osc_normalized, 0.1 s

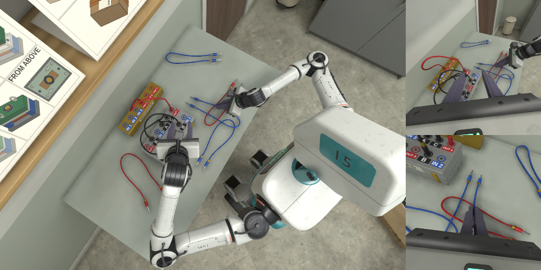R 495 -33 47, 47 27 -84, 49 -87 0, 5. L 467 205 316, 54 -46 -70, -64 -77 0, 50. Base. Camera 255 284 1085, 17 -15 -97, -66 -75 0

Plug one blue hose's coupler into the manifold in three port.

[0.000, -0.001, 0.092, 0.008, -0.032, 0.006, 0.99, 0.000, 0.000, 0.000, 0.000, 0.000, 0.000, 0.22, 0.000, 0.000, 0.000]
